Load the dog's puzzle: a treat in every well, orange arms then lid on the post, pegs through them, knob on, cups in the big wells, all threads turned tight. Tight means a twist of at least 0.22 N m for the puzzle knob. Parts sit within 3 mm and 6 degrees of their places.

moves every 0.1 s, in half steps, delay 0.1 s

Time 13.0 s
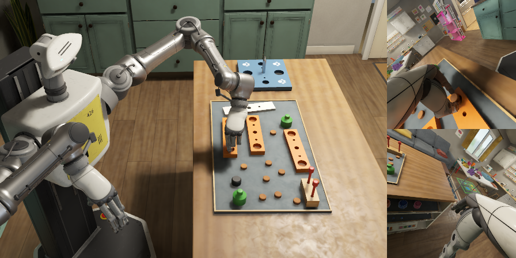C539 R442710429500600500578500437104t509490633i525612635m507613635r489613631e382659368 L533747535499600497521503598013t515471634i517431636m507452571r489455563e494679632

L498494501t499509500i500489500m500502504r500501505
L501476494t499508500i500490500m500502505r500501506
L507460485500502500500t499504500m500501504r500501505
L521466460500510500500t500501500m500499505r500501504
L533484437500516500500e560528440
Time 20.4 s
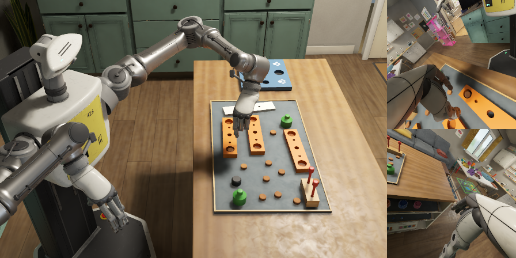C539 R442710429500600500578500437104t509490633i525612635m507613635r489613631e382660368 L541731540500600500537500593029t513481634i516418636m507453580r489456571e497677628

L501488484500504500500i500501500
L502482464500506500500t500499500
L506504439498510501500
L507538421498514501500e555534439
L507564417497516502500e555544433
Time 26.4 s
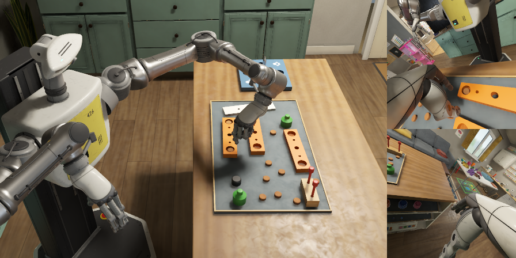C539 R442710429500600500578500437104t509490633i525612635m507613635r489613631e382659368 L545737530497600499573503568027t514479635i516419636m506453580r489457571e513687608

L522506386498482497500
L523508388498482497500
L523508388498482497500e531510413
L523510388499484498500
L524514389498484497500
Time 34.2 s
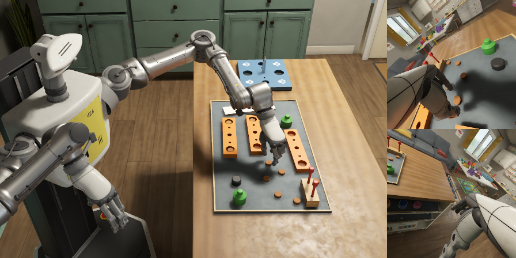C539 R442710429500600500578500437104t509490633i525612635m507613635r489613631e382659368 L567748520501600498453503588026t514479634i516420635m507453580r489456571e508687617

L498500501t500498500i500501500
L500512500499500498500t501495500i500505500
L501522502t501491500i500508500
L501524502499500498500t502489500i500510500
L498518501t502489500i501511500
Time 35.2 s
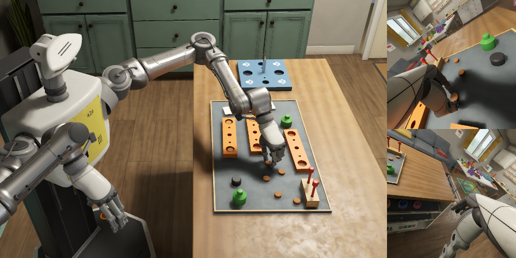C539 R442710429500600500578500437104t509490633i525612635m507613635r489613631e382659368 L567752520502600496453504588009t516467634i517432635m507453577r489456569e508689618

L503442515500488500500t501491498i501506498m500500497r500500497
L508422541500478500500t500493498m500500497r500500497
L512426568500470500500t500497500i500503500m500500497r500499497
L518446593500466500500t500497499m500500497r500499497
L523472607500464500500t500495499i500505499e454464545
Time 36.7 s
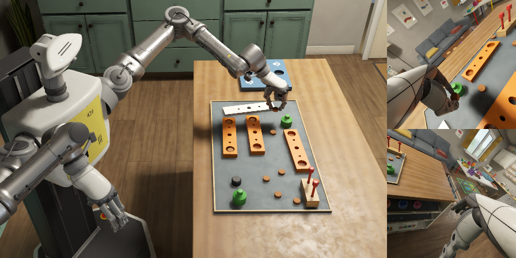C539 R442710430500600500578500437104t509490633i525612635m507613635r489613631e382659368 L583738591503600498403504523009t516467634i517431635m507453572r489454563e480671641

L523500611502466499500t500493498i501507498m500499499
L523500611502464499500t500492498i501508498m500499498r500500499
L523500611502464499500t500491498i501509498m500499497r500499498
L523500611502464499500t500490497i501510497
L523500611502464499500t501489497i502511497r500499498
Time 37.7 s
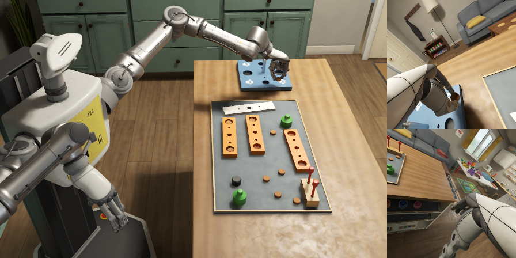C539 R442710430500600500578500437104t509490633i525612635m507613635r489613631e382659368 L595739646504600500407503464008t516466634i517432635m507452568r489453561e482674641

L524508609502466499500t501489497
L521522601502466499500t501489497
L515534576502474499500t501489497
L510540545503482500500t501489497
L504528519504490499500t501489497
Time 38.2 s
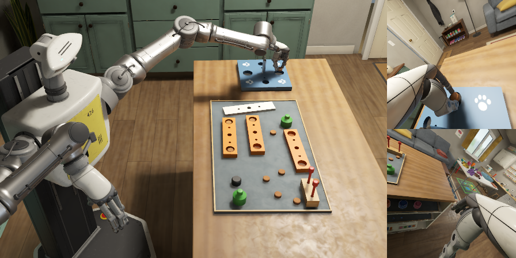C539 R442710430500600500578500437104t509490633i525612635m507613635r489613631e382659368 L600745670503600500420502441008t516466634i517432635m507452568r489453561e492684635

hold
Lt501491498i501509498
Lt500495499i500505499
Lt500496499i500504499m499500502r500501501
Lr500501502
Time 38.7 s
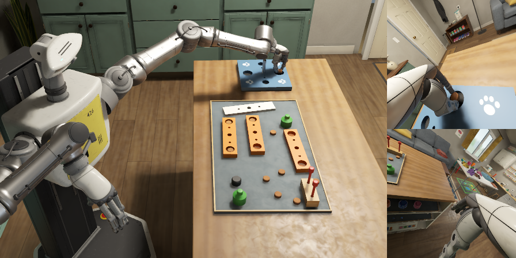C539 R442710430500600500578500437104t509490633i525612635m507613635r489613631e382659368 L600747672503600502421504438009t516467634i517431635m507452568r489453561e492685635

Lm500501503r500501503
L500496497
hold
hold
hold
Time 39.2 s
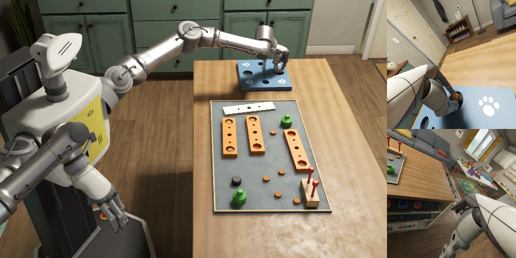C539 R442710430500600500578500437104t509490633i525612635m507613635r489613631e382659368 L601747672503600502421504438009t516467634i517431635m507453571r489454564e493685634

L494498502t500497499i500504499m500500501
L492500503t500499500i500501500
Lt500501500i500499500m500500499
L494498499m500500499
Lt500501500i500499500
Lt500501500i500499500
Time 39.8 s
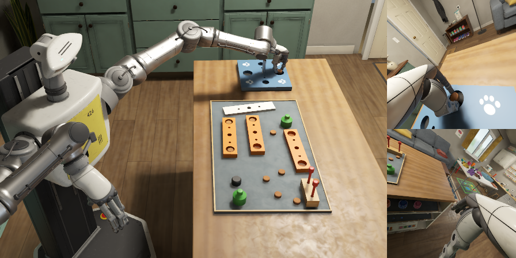C539 R442710430500600500578500437104t509490633i525612635m507613635r489613631e382659368 L600748672503600502421504438011t515468634i517430635m507453571r489454564e492685635

Lt500503500i500497500
L498492497t499507500i500494500m500500502r500501502
L496466491500506500500t499510500i500491500m500500505r500502505
L495440479500512500500m499500507r500501505
L492430447500522500500m499500507r500501505
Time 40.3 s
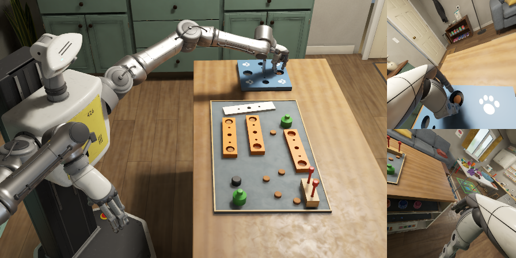C539 R442710430500600500578500437104t509490633i525612635m507613635r489613631e382659368 L600744671503600502420504440023t514476634i517422636m507453574r489456567e490682636

L490438414500532500500
L487458393500538500500
L487474386498540501500m500500501r500500501
L486486382498540501500
L488490381498540501500
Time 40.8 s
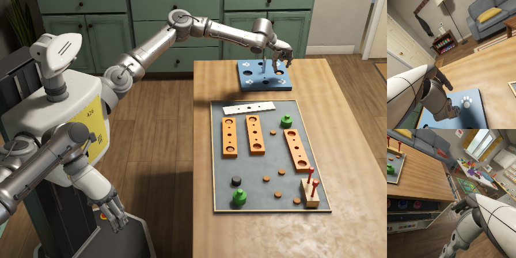C539 R442710430500600500578500437104t509490633i525612635m507613635r489613631e382659368 L598733648504600502406504466027t514479634i517419636m506453580r489457571e483674640

L488490381498538501500
L487490379498538501500
L487490379497540500500
L485490380497540500500e513496491
L486492382498540501500
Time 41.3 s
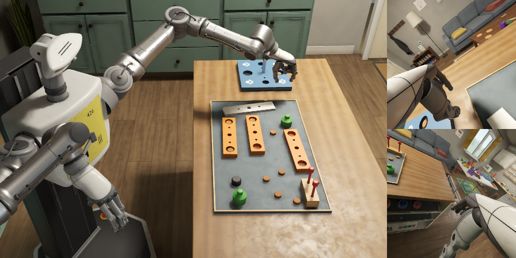C539 R442710430500600500578500437104t509490633i525612635m507613635r489613631e382659368 L596731618504600501400504500027t514479634i517419636m507453580r489456571e482672640

L487490379498540501500
L488492381498538501500
L488490381498538501500
L488490381498540501500
L486490382498540501500
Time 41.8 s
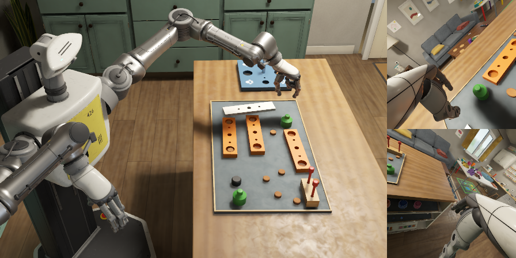C539 R442710430500600500578500437104t509490633i525612635m507613635r489613631e382659368 L593729587503600499406503533027t514479634i517419636m507453580r489456571e489674635

L486490382497538500500
L488490381499538498500e545512460
L488490381500538500500
L486488382500540500500
L486490382498540501500
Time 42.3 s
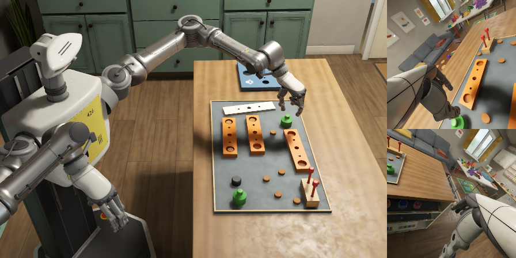C539 R442710429500600500578500437104t509490633i525612635m507613635r489613631e382659368 L590727554503600498425503566027t514479634i517419636m507453580r489456571e500678626

L486490382498538501500
L486490382500538500500
L486490382499538498500e549514428
L486488382499538498500e551510417
L488490383500538500500
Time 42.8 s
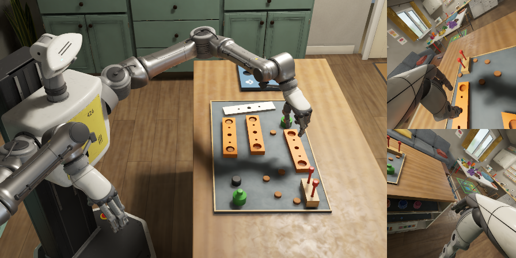C539 R442710429500600500578500437104t509490633i525612635m507613635r489613631e382659368 L588725524502600497451503587027t514479634i517419636m507453580r489456571e512681609

L488492383500538500500
L488490383500538500500
L488492383499538498500
L488498383499538498500
L487516389500538500500e525514376
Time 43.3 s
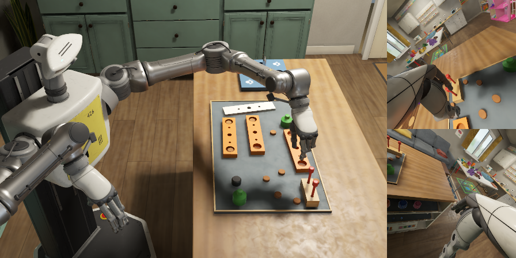C539 R442710429500600500578500437104t509490633i525612635m507613635r489613631e382659368 L586724497501600497480503598027t514479634i517419636m507453580r489456571e523686582

L487538396500538500500e516520378
L492568420499538498500
L495590445499536498500
L496592471500530500500
L497576490500520500500
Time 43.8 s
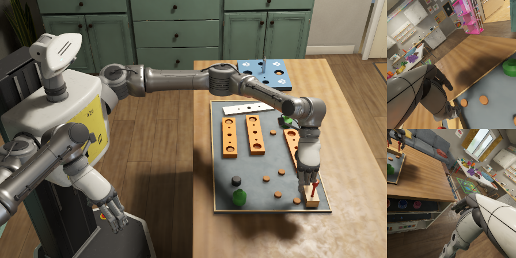C539 R442710429500600500578500437104t509490633i525612635m507613635r489613631e382659368 L584742475499600497516503599027t514479634i517419636m507453580r489456571e525695557

L497544500499510498500
hold
hold
hold
hold
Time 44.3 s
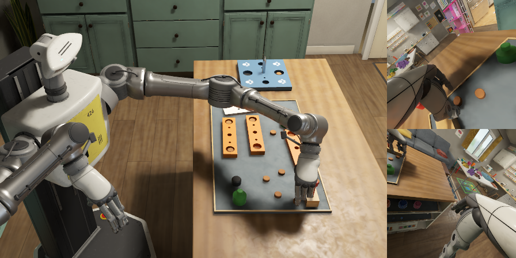C539 R442710429500600500578500437104t509490633i525612635m507613635r489613631e382659368 L584747474499600496521504598027t514479634i517419636m507453580r489456571e524698555

hold
L496498505
hold
hold
hold
hold
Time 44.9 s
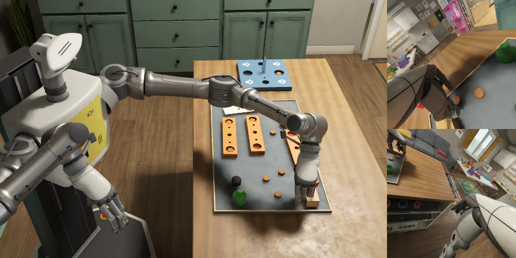C539 R442710429500600500578500437104t509490633i525612635m507613635r489613631e382659368 L584748475499600496520504598027t514479634i517419636m507453580r489456571e524698556

Le500488490
Le500470486
Le500460486
Le499452481
Le499434478
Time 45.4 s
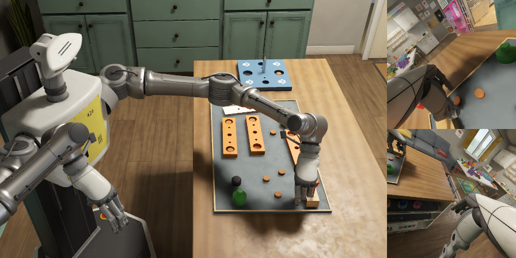C539 R442710429500600500578500437104t509490633i525612635m507613635r489613631e382659368 L584747475500600496520504598027t514479634i517419636m507453580r489456571e525696556

Re500504500 Le497420472
Le497438475
L498492504500500500500
hold
hold
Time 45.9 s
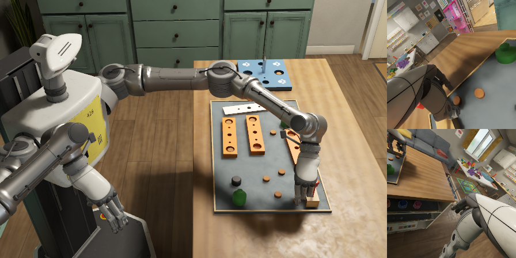C539 R442710429500600500578500437104t509490633i525612635m507613635r489613631e382659368 L584747475499600496521504598027t514479634i517419636m507453580r489456571e524684553

hold
hold
L497500500t501496500i500504500
L499504496t501495500i500505500
L499510496i500505500
L499514498t500499500i500502500
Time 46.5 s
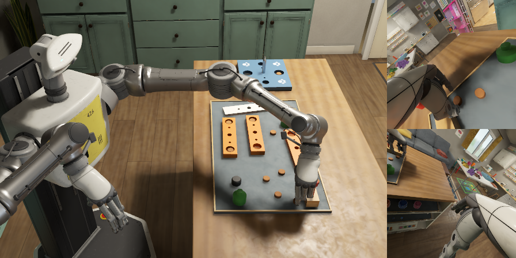C539 R442710429500600500578500437104t509490633i525612635m507613635r489613631e382659368 L584749474499600497521504598020t514475634i517423636m507453580r489456571e524685551

L497516502t500495499i500506499m500500499r500500499
L497514502t500498500i499502500m500500501r500500501
L497508502t500497499i500504499m500499500r501500500
Lt500501500i500499500r500500501
Li500499500
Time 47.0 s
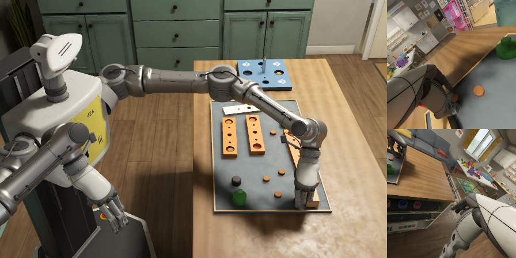C539 R442710429500600500578500437104t509490633i525612635m507613635r489613631e382659368 L584752474499600497521503598016t515472633i517427635m507453580r489456571e524687551

Lt500501501m500500501
Li499500500
L498502501t501497500i500504500
L498506501t501495500i500508500
L497506502t501495500i500504500
Li500505500
Lt501496500i500504500
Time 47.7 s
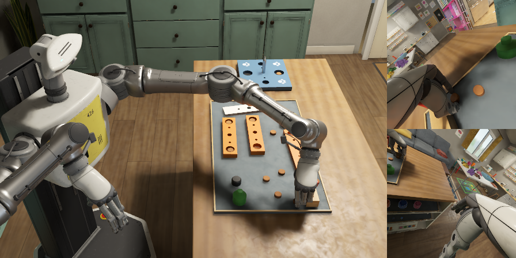C539 R442710429500600500578500437104t509490633i525612635m507613635r489613631e382659368 L584752474499600497521503598012t515470634i517431635m507453580r489456572e524688551

L496498501t501495500
L496474501500498500500t500496499i500503499m500500499r500500499
L497444502500494500500t501492498i501507498m500500497r500500497
L499414506499486498500t500492497i501508497e498446518
L499400513500480500500t500495499i501504499m500500496r500500497e496438525
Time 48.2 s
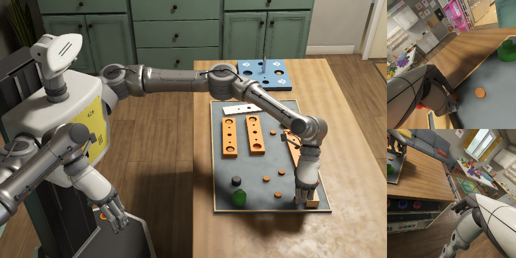C539 R442710429500600500578500437104t509490633i525612635m507613635r489613631e382659368 L584745474499600497518503598009t515468634i516433636m507453579r489456570e524681554

L504396526498478501500t500495499i501505499m500500497r500500497e493438535
L511408546498478501500t500494498i501505498m500500497r500500497e491446543
L520436572500478500500t501492498i501507498m500500497r500500497
L525464590500478500500t500491498i501508498m500500497r500499497
L528492601500478500500t500490498i501509498m500500497r500499497
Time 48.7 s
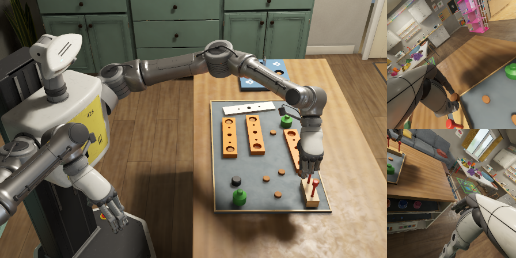C539 R442710429500600500578500437104t509490633i525612635m507613635r489613631e382659368 L587725485500600497498503600009t516468634i517433635m507452574r489456565e522668569

L528514601498478501500t500492498i501508497m500500497r500499497e493500566
L526532597500478500500t500496499i500505498m500500497r500499498
L525544590500480500500t500496499i500504499
L520564576501480502500t500496499m500500501r500500501
L516576560500480500500t500496499
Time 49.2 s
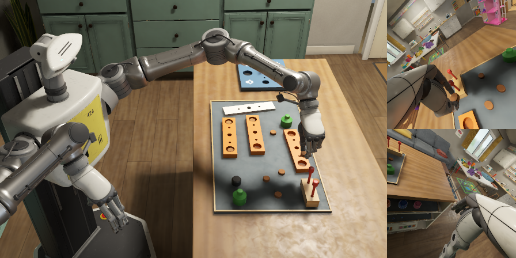C539 R442710429500600500578500437104t509490633i525612635m507613635r489613631e382659368 L594731509501600496479504598010t515468634i516432635m507452570r489455562e520671585

L508574536502484499500t500496499r500500502e500526517
L502558516502490499500t500495499e501520504
L497530502500494500500t500494499i501507498e505512494
L496510501t500496499i501505499e500506497
Lt500496499e503502493
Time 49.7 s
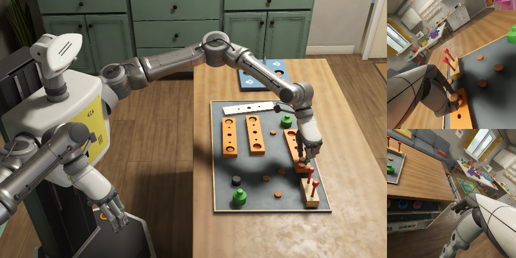C539 R442710429500600500578500437104t509490633i525612635m507613635r489613631e382659368 L596746516500600496469504595010t515468634i516432635m507452572r489455564e520675589

Lt500496499
Lt500496499
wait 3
L499498498
hold
L497498500
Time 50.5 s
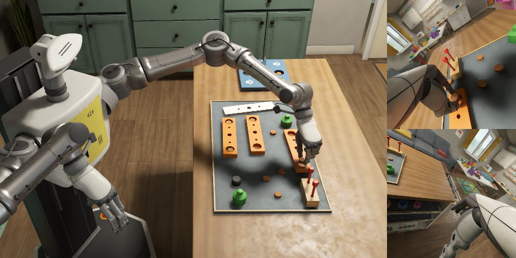C539 R442710429500600500578500437104t509490633i525612635m507613635r489613631e382659368 L596746516501600496469504595010t515468634i517432636m507452572r489455564e520674588

hold
hold
L497502500500500497500t500498499i500502499
L499504498t500499500i500501500
L499504498t500501500i500499500
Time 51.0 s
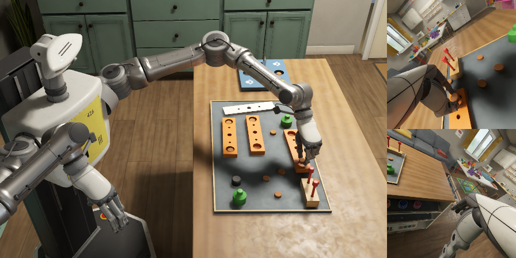C539 R442710429500600500578500437104t509490633i525612635m507613635r489613631e382659368 L596746515502600497469504595011t515469634i517432635m507452572r489455564e520674588

Li500499500
Lt500501500i500499500
Lt500501500i500498500
Lt499505500i500495500
L499492498t499508500i500491500m500500502r500501504
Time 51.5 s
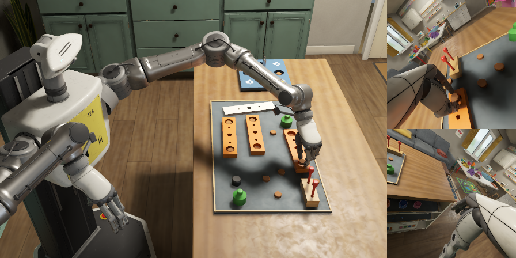C539 R442710429500600500578500437104t509490633i525612635m507613635r489613631e382659368 L596747515502600497469504595014t515471634i517429636m507452572r489455564e520675588

L503472488500496500500t498509500i499490500r500501505
L509456469500492500500t499505500m500500502r500501505
L523470436500484500500m500500506r500501504
L533500412500478500500e520508404
L532530418500480500500m500500505e516518405
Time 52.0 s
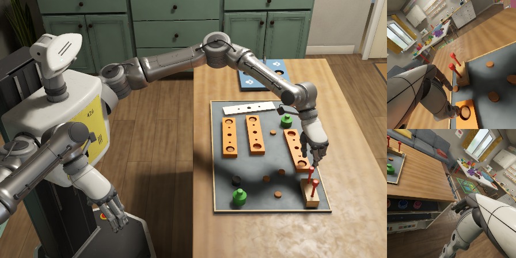C539 R442710429500600500578500437104t509490633i525612635m507613635r489613631e382659368 L601742504501600497460503591027t514479634i516419636m507453578r489457571e522673577

L521540440500484497500e513524429
L510530473e506522464
Le504514485
L497500502
hold
